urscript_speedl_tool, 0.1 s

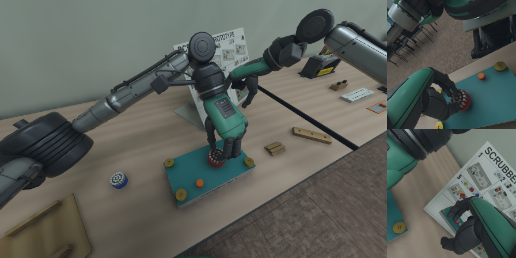R 136 239 353, 0 100 0, -83 0 55, 42, tips 15 18 125, 24 75 126, 6 75 125, -10 40 66, -22 39 59. L 62 276 191, 0 100 0, -59 0 81, 18, tips 15 -30 125, 24 -63 125, 6 -63 125, -10 -40 66, -21 -39 60. Base. Head 0 26. Camera 369, 0 72 69, 100 0 0

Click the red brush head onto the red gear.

speedl(in_tool([0.000, 0.000, 0.000, 0.00, 0.00, 0.00]), a=5) # right
rq_move(143) # right
set_thumb([0.000, 0.000, 0.000]) # right
set_index([0.000, 0.000, 0.000]) # right
set_middle([0.000, 0.000, 0.000]) # right
set_ring([0.000, 0.000, 0.000]) # right
set_little([0.000, 0.000, 0.000]) # right
speedl(in_tool([0.004, -0.008, 0.046, 0.00, 0.00, 0.00]), a=5) # left
rq_move(207) # left
set_thumb([0.000, 0.000, 0.000]) # left
set_index([0.000, 0.000, 0.000]) # left
set_middle([0.000, 0.000, 0.000]) # left
set_ring([0.000, 0.000, 0.000]) # left
set_little([0.000, 0.000, 0.000]) # left
set_base([0.000, 0.000, 0.00])
set_head([0.00, 0.00])
